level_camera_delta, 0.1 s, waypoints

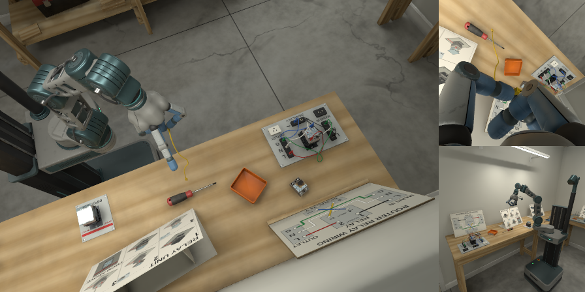R -199 753 364, 28 96 -4, 93 -26 28, 1, tips 0 -9 133, -24 0 99, 0 12 132, -131 0 131. Base. Camera 1996, -7 92 38, 100 7 0

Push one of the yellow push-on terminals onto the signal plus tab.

R499500499500501500499t500502499i500500500m500497497r500500500 B500500500
